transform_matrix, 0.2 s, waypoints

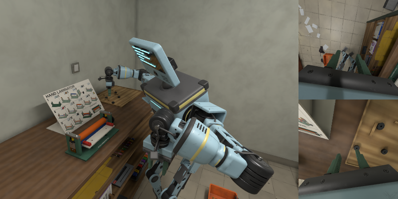R 240 -666 124, 0 0 -100, -38 -92 0, 44. L 380 338 221, 0 0 -100, 51 -86 0, 48. Base. Camera 672 726 719, -48 -78 -41, -86 50 5
right matrix: 0.924 -0.383 0.003 0.240 -0.383 -0.924 0.002 -0.666 0.002 -0.003 -1.000 0.124; gripper: 0.044
left matrix: 0.861 0.509 0.001 0.380 0.509 -0.861 -0.001 0.338 0.000 0.001 -1.000 0.221; gripper: 0.048
base: 0.000 0.000 0.000

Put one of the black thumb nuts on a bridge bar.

right matrix: 0.899 -0.438 0.004 0.214 -0.438 -0.899 -0.001 -0.682 0.004 -0.001 -1.000 0.091
left matrix: 0.859 0.512 0.003 0.380 0.512 -0.859 0.000 0.338 0.003 0.001 -1.000 0.221; gripper: 0.049
